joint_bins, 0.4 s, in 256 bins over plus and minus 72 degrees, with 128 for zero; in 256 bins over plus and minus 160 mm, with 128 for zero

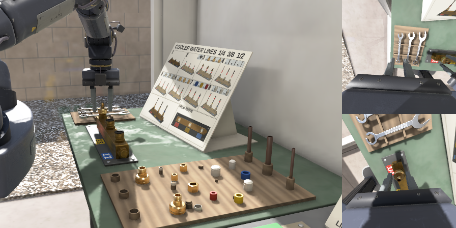R joints -44 82 23 56 -39 67 -3, 381 275 857, 0 0 -100, 97 -23 0, 37. L joints 27 24 -10 90 -14 56 -29, 409 492 950, 0 0 -100, 0 -100 0, 24. Torso joints 530. Base. Camera 195 -843 1131, 34 91 -26, 94 -35 1

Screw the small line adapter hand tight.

134 130 142 129 113 132 49 86 128 128 128 128 128 128 128 55 127 128 128 128
